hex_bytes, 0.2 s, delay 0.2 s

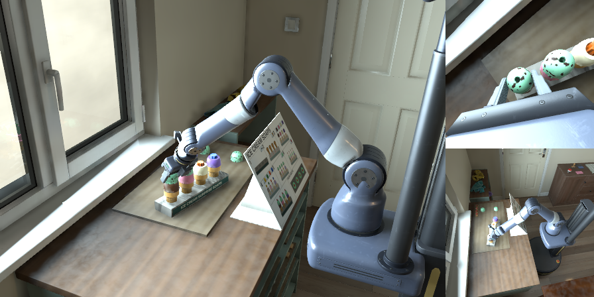R -167 755 1315, -39 82 42, 74 0 68, 51. Base. Camera 900, 1 44 90, 100 -2 0

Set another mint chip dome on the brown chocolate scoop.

800805808800800800724800800800
